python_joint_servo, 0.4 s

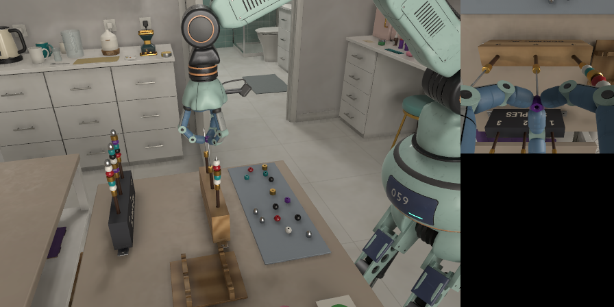R joints 21 31 76 3 65 -66, 528 -203 200, 0 0 -100, 73 69 0, 10, tips 0 -13 131, 11 6 131, -11 6 131. Torso joints 254. Base. Camera 816 456 562, -41 -78 -48, -88 48 -3
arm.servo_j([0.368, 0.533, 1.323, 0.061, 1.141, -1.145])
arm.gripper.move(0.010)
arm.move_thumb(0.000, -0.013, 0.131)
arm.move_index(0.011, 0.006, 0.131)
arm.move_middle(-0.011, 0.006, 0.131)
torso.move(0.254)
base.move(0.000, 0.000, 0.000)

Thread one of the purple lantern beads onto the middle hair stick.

arm.servo_j([0.368, 0.538, 1.331, 0.061, 1.127, -1.145])
arm.gripper.move(0.000)
arm.move_thumb(0.000, -0.009, 0.129)
arm.move_index(0.005, 0.003, 0.127)
arm.move_middle(-0.005, 0.003, 0.127)
